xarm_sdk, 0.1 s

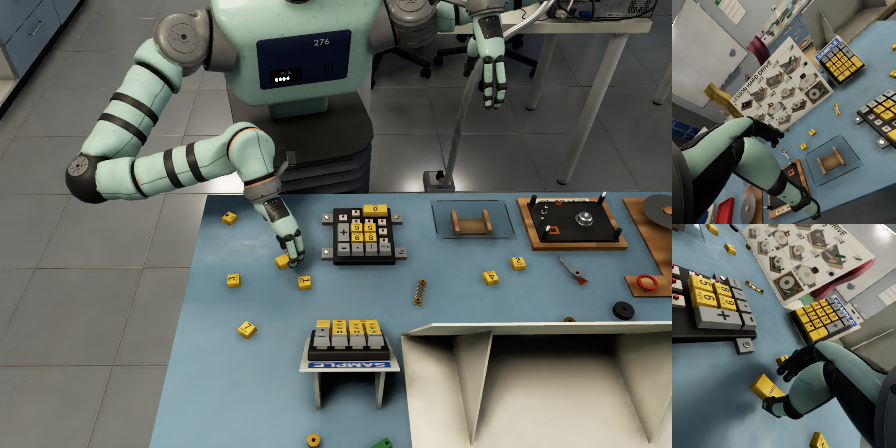R 475 -106 828, 4 1 -100, 96 28 4, 32, tips 13 17 105, 18 62 105, 3 62 105. L 394 253 1066, 0 0 -100, -100 0 0, 81, tips 13 10 103, 18 -89 104, 3 -90 105. Base. Camera 1119 -174 1575, -67 16 -72, 24 97 0
right.set_servo_cartesian([474.9, -106.1, 827.6, 177.5, 0.0, 106.4])
right.set_gripper_position(339)
right.move_thumb(12.7, 17.1, 104.6)
right.move_index(17.8, 61.7, 105.1)
right.move_middle(3.4, 61.9, 105.2)
left.set_servo_cartesian([394.4, 253.4, 1065.6, 179.8, 0.0, -90.0])
left.set_gripper_position(850)
left.move_thumb(12.7, 10.4, 103.3)
left.move_index(17.8, -89.1, 104.2)
left.move_middle(3.5, -89.6, 105.2)
base.move(0.0, 0.0, 0.0)

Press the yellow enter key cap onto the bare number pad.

right.set_servo_cartesian([474.7, -106.0, 827.8, 177.7, -0.2, 106.4])
right.set_gripper_position(342)
right.move_thumb(12.7, 16.7, 104.6)
right.move_index(17.8, 61.8, 104.9)
right.move_middle(3.4, 62.2, 105.0)
left.set_servo_cartesian([394.2, 253.4, 1065.5, 179.8, 0.0, -90.0])
